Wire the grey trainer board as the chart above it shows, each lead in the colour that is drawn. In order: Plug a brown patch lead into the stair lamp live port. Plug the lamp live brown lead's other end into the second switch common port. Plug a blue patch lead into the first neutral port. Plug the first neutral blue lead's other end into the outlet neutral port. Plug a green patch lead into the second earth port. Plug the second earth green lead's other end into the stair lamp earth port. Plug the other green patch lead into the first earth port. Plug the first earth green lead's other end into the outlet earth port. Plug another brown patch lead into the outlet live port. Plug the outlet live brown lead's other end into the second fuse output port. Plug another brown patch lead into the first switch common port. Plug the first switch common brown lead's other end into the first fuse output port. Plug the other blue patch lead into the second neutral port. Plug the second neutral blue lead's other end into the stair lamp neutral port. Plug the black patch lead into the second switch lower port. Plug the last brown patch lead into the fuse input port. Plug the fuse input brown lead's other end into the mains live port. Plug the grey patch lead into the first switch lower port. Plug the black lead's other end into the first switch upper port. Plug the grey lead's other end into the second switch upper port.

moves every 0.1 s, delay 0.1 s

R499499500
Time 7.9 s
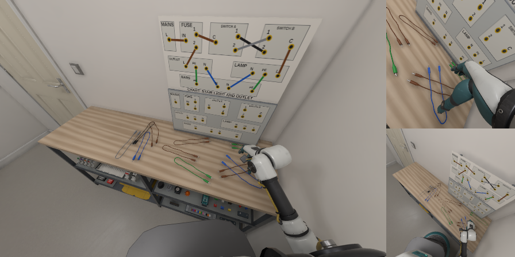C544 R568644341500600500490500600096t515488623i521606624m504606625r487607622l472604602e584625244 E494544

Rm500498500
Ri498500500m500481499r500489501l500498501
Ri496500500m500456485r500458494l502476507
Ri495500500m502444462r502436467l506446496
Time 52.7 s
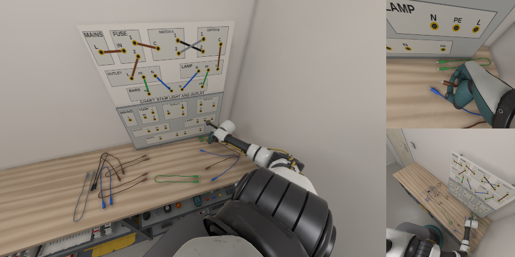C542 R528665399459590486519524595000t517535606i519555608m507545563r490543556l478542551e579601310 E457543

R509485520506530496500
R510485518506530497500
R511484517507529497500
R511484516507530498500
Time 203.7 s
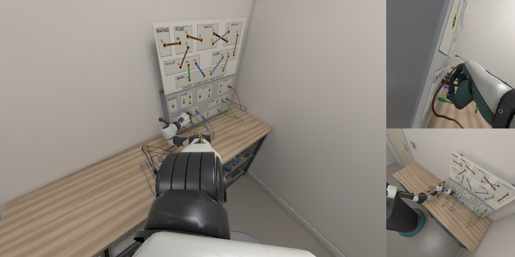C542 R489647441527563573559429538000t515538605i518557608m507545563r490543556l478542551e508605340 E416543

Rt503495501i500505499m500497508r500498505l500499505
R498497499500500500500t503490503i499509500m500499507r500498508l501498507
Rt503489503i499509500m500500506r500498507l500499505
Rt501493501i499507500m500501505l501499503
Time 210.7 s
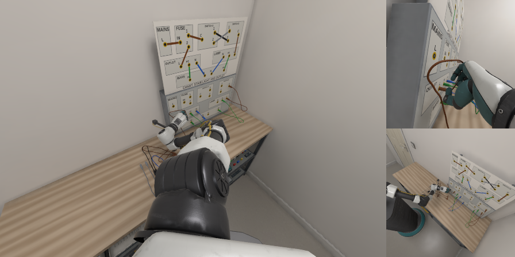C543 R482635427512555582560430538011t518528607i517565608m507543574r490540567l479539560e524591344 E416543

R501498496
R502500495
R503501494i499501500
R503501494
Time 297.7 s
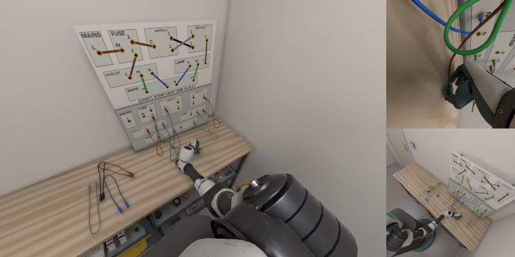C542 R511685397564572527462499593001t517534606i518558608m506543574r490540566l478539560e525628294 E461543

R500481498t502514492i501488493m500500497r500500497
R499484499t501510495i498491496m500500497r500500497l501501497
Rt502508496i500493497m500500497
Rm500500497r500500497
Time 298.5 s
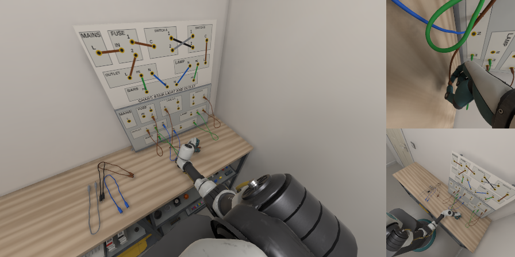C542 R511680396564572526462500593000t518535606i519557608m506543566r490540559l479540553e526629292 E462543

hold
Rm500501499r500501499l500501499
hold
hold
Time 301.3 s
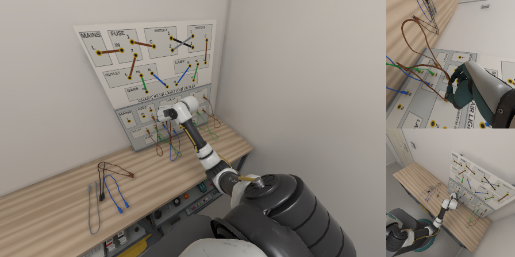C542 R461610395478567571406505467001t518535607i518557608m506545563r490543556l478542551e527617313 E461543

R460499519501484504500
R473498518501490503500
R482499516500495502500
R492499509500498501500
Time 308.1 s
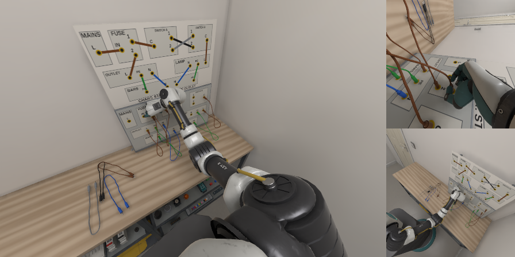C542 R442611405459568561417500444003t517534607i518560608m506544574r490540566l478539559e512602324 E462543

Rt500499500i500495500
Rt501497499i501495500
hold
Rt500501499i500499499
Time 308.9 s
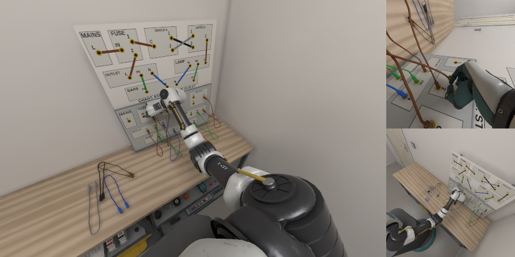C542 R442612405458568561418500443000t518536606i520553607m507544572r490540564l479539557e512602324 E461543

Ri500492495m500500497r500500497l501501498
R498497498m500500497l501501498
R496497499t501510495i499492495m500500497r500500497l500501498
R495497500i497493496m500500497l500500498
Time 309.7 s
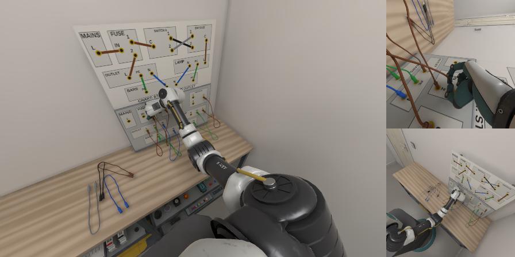C542 R440612406459568561418500443000t519537605i525551606m507544565r491541558l479540552e510601325 E461543

R493497507l500501499
R493497508r499501499
R492497508r500502499l500501499
hold
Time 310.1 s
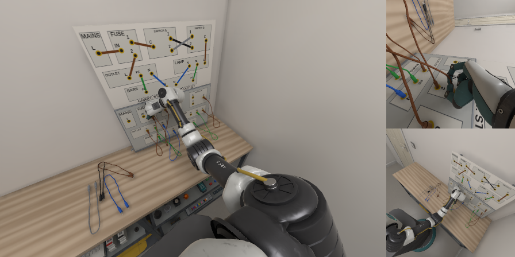C542 R440612408459568561418500443000t520538605i525551605m507545563r490542556l478541551e509600326 E461543

R493497505
hold
hold
R497497502t499508497i496494498r500500501l500499501
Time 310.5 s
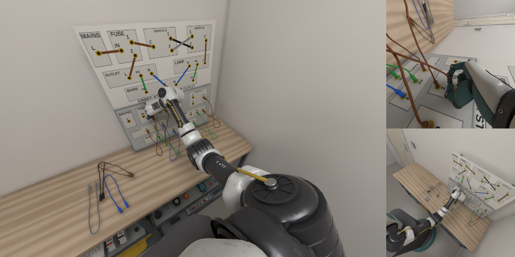C542 R439612408459568561418500443000t520538604i525551605m507545563r490543556l478542551e508600326 E461543

R499498499t499501500i495503500m500499505r500500503l501498502
R500498498t498494502i494511502m500501507r500498507l501499505
R500497497t498491503i496513501m500499510r500497508l501498505
R505491491499500499500t498490504i497512502r500498506
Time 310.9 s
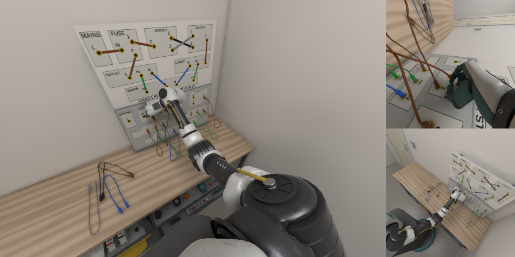C542 R441612406458568561418500443001t519536605i519558607m507545568r490542560l479540554e510601325 E462543

R512485482498500499500t498491503i499506501r500498503l500500502
R523487470491501496500t500497499i500501500r500500502l500500502
R532495461483502494500t500501498
R537508457475502490500l500500502
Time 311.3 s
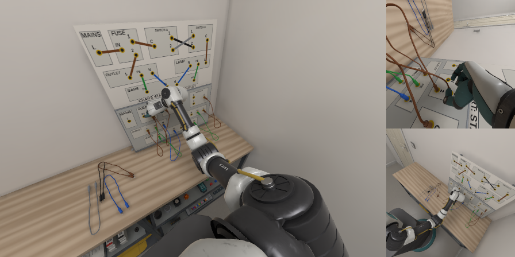C542 R447609399461573556417499444013t517526607i518566608m507543574r490540565l479540557e514604323 E462543

R539518457471502488500
R538524457469503487500l500500501
R538525457470504487500
R536524457471504486500
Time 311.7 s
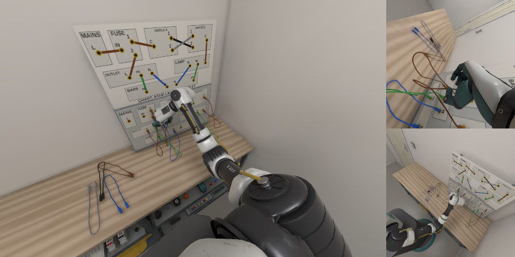C542 R461616382474593528414492449011t517528606i518565608m507543574r490540566l478540559e525608323 E461543

R535522459472503486500
R530518464475503488500
R524514471480502490500
R515509481488501494500
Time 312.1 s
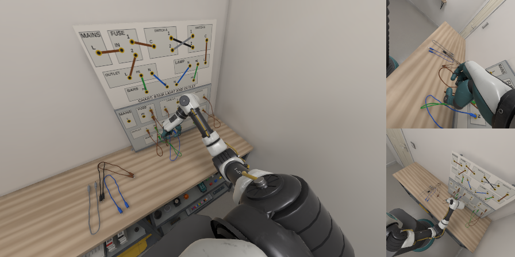C542 R474625367491599496411490456011t517529606i518565608m507543574r490540566l478539559e535610321 E462543

hold
hold
hold
B500501501
B502505508
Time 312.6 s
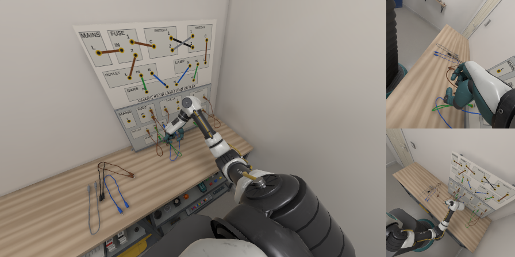C542 R477627364495599488410490457011t517529606i518565608m507543574r490540566l478539559e538611320 E461543

B506514521
B510526537
R494498498500500499500 B513536551
B516544562
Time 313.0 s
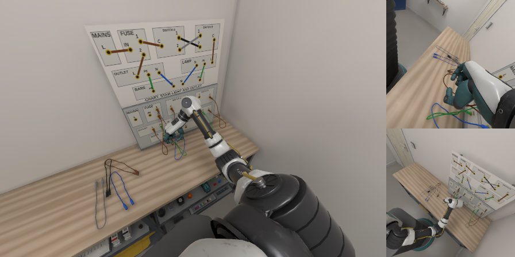C543 R475627363494599488410489457011t517529606i518565608m507543574r490540566l478539559e535611320 E461543

B518550570
B519553575
B518553576
B517550571
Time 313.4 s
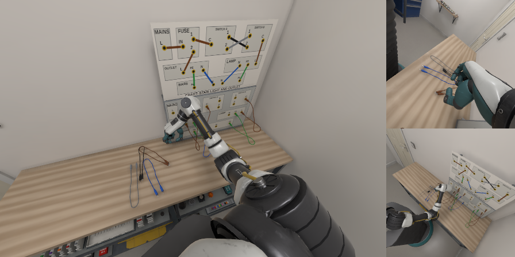C543 R476627363495599488410490457011t517529606i518565608m507543574r490540566l478539559e537611319 E461543

B516545565
B514539557
B511530544
B507520528
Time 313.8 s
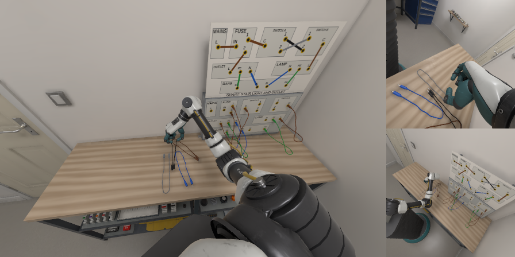C542 R478627364495599488410491457011t517529606i518565608m507543574r490540566l478539559e540611320 E462543

B504509513
hold
hold
hold
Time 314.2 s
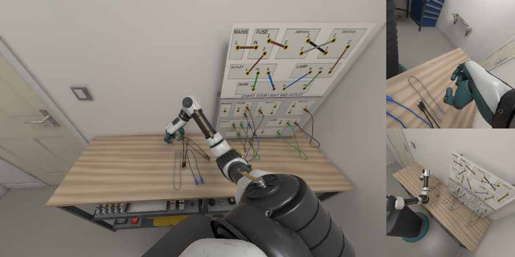C542 R478627364495599488410491457011t517529606i518565608m507543574r490540566l478539559e541611321 E462543

hold
hold
hold
hold
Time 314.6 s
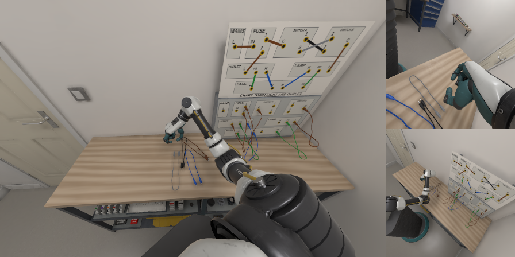C542 R476627363495599488410490457011t517529606i518565608m507543574r490540566l478539559e537611320 E461543

hold
hold
hold
hold
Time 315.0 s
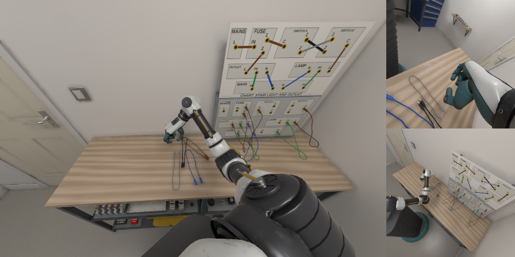C542 R477627364495599488410490457011t517529606i518565608m507543574r490540566l478539559e538611320 E462543

E493500
E471500
E438499
E404499
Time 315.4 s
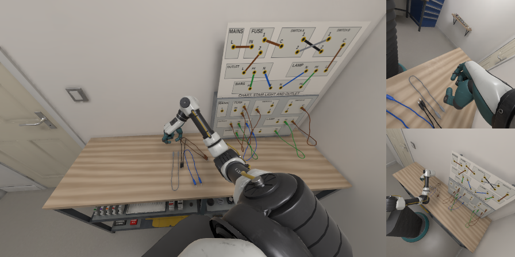C542 R473627363495599488412490454011t517529606i518565608m507543574r490540566l478539559e535611321 E460543

E380499
E373500
E384500
E413500
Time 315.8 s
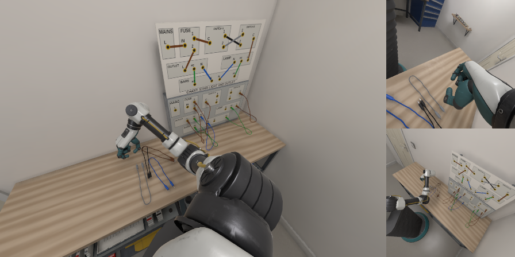C542 R420627338501599487439490421011t517529606i518565608m507543574r490540566l478539559e494611327 E435543

hold
hold
hold
hold
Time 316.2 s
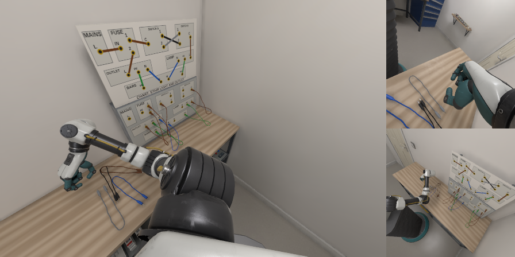C542 R392627310505599488465490407011t517529606i518565608m507543574r490540566l478539559e466611321 E418543

hold
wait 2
R506508499500500497500
R512518500499500494500
R520532501498500491500
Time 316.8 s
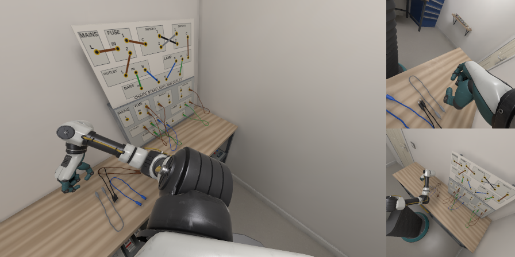C542 R392627309505599488465491407011t517529606i518565608m507543574r490540566l478539559e466611320 E417543

R525540501498500489500
R530547501498500487500
R533550501498500486500
R535551501497501485500
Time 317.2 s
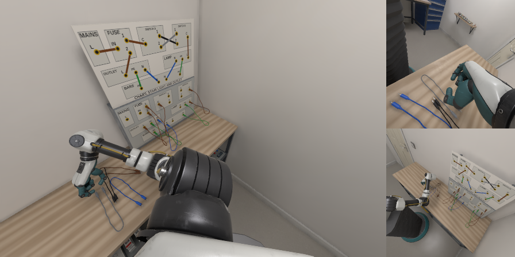C542 R401642309519597485464493407011t517529606i518565608m507543574r490540566l478539559e471615319 E417543

R536550501497501486500
R537548500498502486500
R537546500498502487500
R533541499498501488500
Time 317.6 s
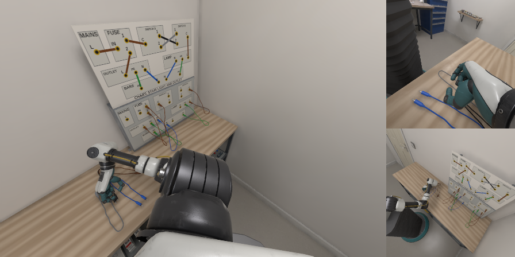C542 R415661310537591481462496408011t517529606i518565608m507543574r490540566l478539559e478619317 E417543

R528537499499501490500
R518531498500501493500
R509526499
R503516499500500499500
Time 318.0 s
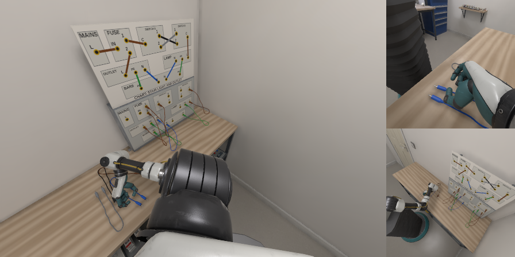C542 R426676310549585479460500408011t517529606i518565608m507543574r490540566l478539559e481622314 E417543

hold
hold
hold
hold
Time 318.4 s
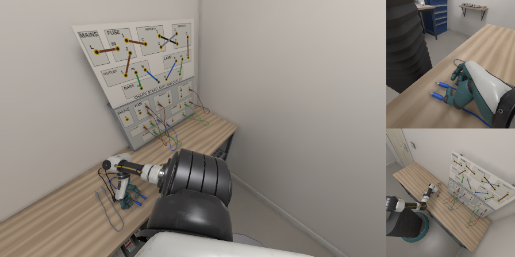C542 R427681310549584478460500408011t517529606i518565608m507543574r490540566l478539559e480622312 E417543

hold
hold
R499499500
hold
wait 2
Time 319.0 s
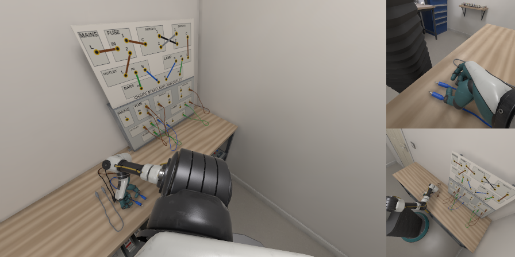C542 R426681310549584479460500408011t517529606i518565608m507543574r490540566l478539559e480622313 E417543

R500504498
R500510498
R500512498
R501509498
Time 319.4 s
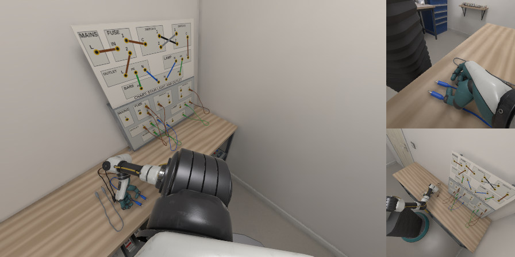C542 R426683310549584478460500408011t517529606i518565608m507543574r490540566l478539559e478622312 E417543

R505504496
R511501494
R515499493
R515499494
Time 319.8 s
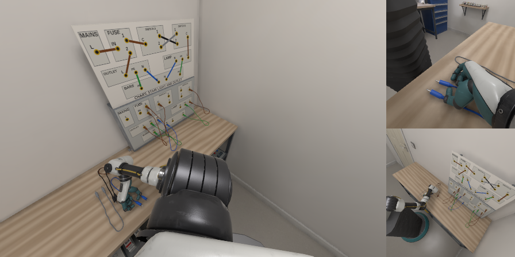C542 R429685309549584479460500408011t517528606i518565608m507543574r490540566l478539559e480623311 E417543

R507499497
R499500499
R496501500t501500500
R498502499t500505500i500495500
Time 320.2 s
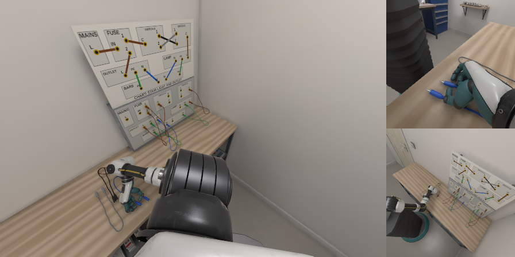C542 R430686308549584479460500408011t517528606i518565608m507543574r490540566l478539559e483624311 E417543

R500502499
R500502499
Ri500495500
hold
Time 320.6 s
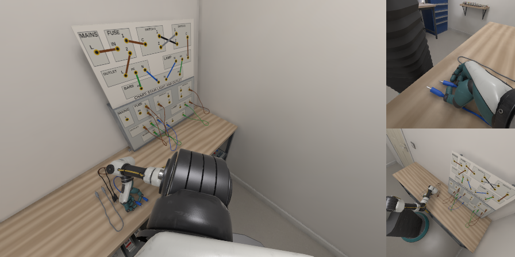C542 R430686308549584479460500408006t519532607i518561607m507543574r490540566l478539559e482624311 E417543

Rt499503500i501496501
R501502499t499503500i501496501
Rt499503500i501496501
Rt499503498i500497498
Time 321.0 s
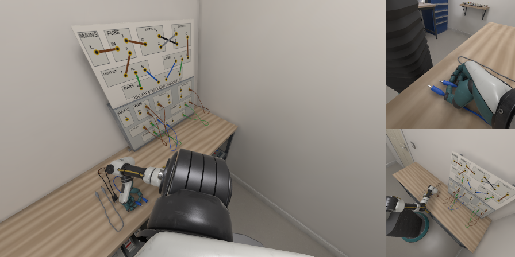C542 R430686308549585479460500408002t519533607i519557608m507543574r490540566l478539559e482624311 E417543

R501498499t500511494i501490494m500500498r500500498l501500498
R501494499t501518490i503484490m500500497r500500497
R501487499t502519489i504483489m500500497l501500497
R501482499t501515492i503486491m500500497r500500497
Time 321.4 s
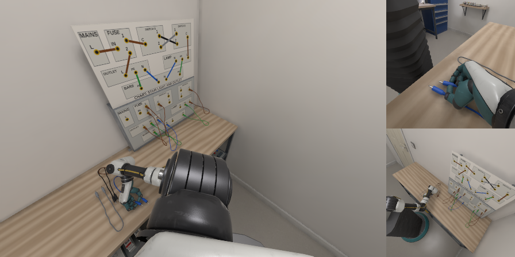C542 R430685308549584479460500408000t518535606i519555608m507544572r490540564l479540557e483624311 E417543

R501485499t501510495i502490494m500500497r500500497l501500498
Rt501508496i502492495m500500497l500500498
Rm500500497r500500497l500500498
Rt501509496m500500497l500500498
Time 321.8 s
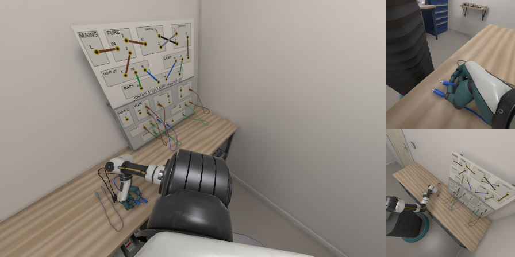C542 R430681308549584479460500408000t518535606i519555608m507544568r490540561l479540555e485624313 E417543

hold
R500496499500501500500m500500497r500501498l500501498
R499487501499502500500
R497475505498503499500
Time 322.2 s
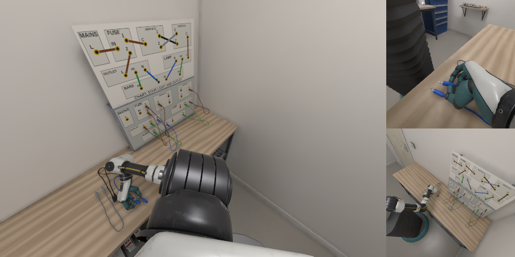C542 R430680308549584478459500409000t517535606i520555608m507544565r491540558l479540553e485624313 E417543

R493461511497505498500m500501499r499501498l500501499
R489452516495507497500
R487446520494509497500
R488444521494509496500t502511494i501490494m500501499r500502499
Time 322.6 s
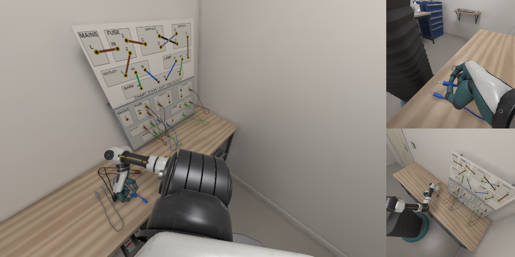C542 R427666313549582471453497412000t517535606i520555608m507544563r490541556l478541551e486620320 E417543

R489443520494510496500t502513493i501488493
R490442519494510496500t503515491i501487491
R494442520493510496500t503517490i500485490
R500443520492509495500t503518489i502484489
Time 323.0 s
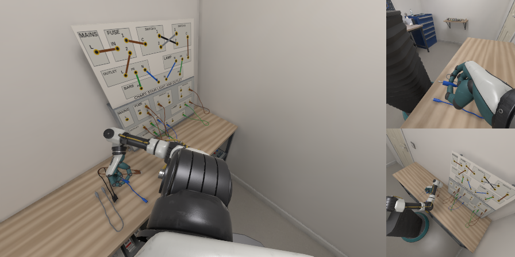C542 R423645320549577458442493419000t517535606i519555608m507545562r490543556l478541551e486610332 E417543

R510445518492508493500t503519489i504483489
R520447516492507490500i504483488
R526448514491505489500
R529448514491505488500
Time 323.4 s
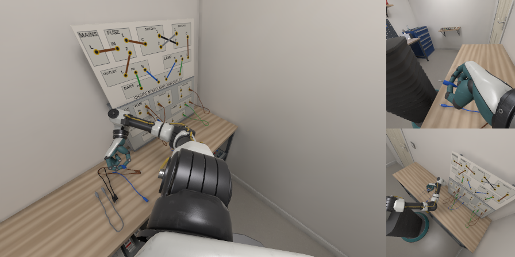C542 R427624326551567446433492426000t518536606i519555608m507545562r490543556l478541551e491597343 E417543

R529448514491504487500
R528449514492504487500
R526451513492503487500
R524454512493502487500
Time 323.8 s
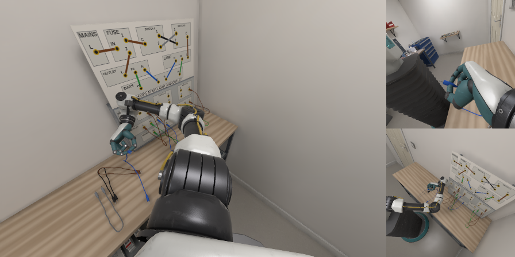C542 R438605332557552437428495431000t518536606i519556608m507545562r490543556l478541551e500580353 E417543

R520461509494502489500
R515468506496501491500
R508481502
R503491500
